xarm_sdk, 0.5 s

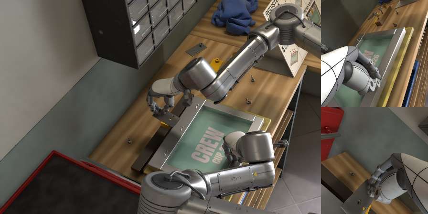R 726 -121 951, 15 0 -99, 98 12 15, 7, tips 17 40 133, 26 64 135, 7 63 135, -11 46 60. L 435 -85 878, 0 -1 -100, -74 67 -1, 0, tips 18 -45 133, 24 -57 134, 6 -58 134, -11 -61 131. Base. Camera 222 631 1926, 38 -57 -73, -88 -45 -11
right.set_servo_cartesian([726.0, -120.9, 951.0, 171.3, 1.3, 97.0])
right.set_gripper_position(59)
right.move_thumb(16.9, 40.0, 133.5)
right.move_index(25.7, 63.7, 135.3)
right.move_middle(7.1, 63.2, 134.7)
right.move_ring(-10.9, 46.2, 60.0)
left.set_servo_cartesian([435.0, -84.7, 877.7, -179.6, -0.1, -132.0])
left.set_gripper_position(0)
left.move_thumb(17.8, -45.4, 132.5)
left.move_index(24.2, -56.7, 133.8)
left.move_middle(6.4, -58.2, 134.1)
left.move_ring(-11.3, -61.5, 131.3)
base.move(0.0, 0.0, 0.0)

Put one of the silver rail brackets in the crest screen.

right.set_servo_cartesian([712.2, -22.8, 908.8, 177.8, 1.7, 102.7])
right.set_gripper_position(0)
right.move_thumb(16.9, 64.0, 123.5)
right.move_index(22.8, 49.5, 130.1)
right.move_middle(6.3, 51.3, 128.7)
right.move_ring(-10.9, 45.4, 60.6)
left.set_servo_cartesian([435.8, -82.0, 866.7, -179.9, 0.0, -131.7])
left.move_thumb(17.9, -49.1, 131.5)
left.move_index(24.2, -56.3, 133.7)
left.move_middle(6.4, -57.2, 134.0)
left.move_ring(-11.3, -62.2, 131.3)
base.move(0.0, 0.2, 0.0)
